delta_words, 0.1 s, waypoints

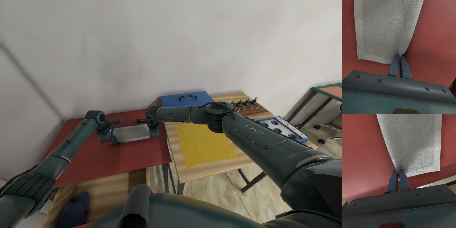R -107 563 450, -10 98 16, -19 -18 97, 6. L -331 562 411, 5 99 10, 19 9 -98, 6. Base. Camera 1380, 0 65 76, 100 0 0

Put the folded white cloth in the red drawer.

R left 24 up 21 near 52 tipnear 7 ccw 1 tipright 2 close 6 L left 23 up 23 near 62 tipleft 1 close 6 B499500500
